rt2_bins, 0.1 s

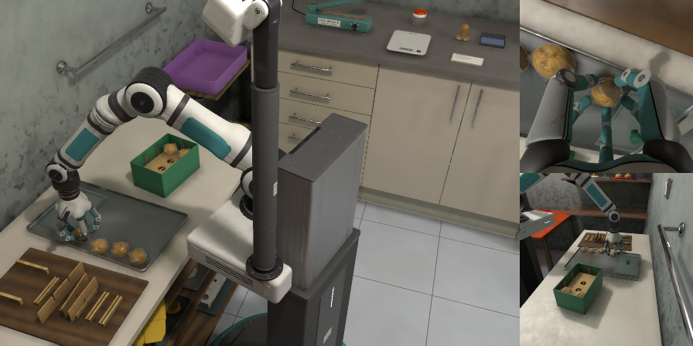R 604 227 32, 0 -1 -100, 93 -37 0, 51, tips 0 -33 147, 32 -10 146, 20 27 147, -20 27 146, -31 -10 147. Base. Camera -548 920 1223, 45 -65 -62, -82 -57 0

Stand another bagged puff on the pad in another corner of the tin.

0 129 128 128 128 128 128 171 128 128 128 128 128 128 128 128 128 128 128 128 128 128 128 128 128 128
